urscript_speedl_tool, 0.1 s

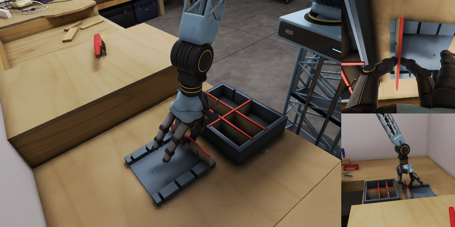R -1 546 515, -8 99 -6, -81 -10 -57, 0, tips 0 -12 175, 30 112 167, 0 11 177, -30 112 167. Camera 614, -8 65 76, 99 12 0

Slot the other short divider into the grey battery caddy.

speedl(in_tool([-0.005, 0.015, -0.150, 0.00, 0.00, 0.00]), a=5)
rq_move(255)
set_thumb([0.000, 0.000, 0.000])
set_index([0.000, -0.023, 0.017])
set_middle([0.000, 0.000, 0.000])
set_ring([0.000, -0.022, 0.017])
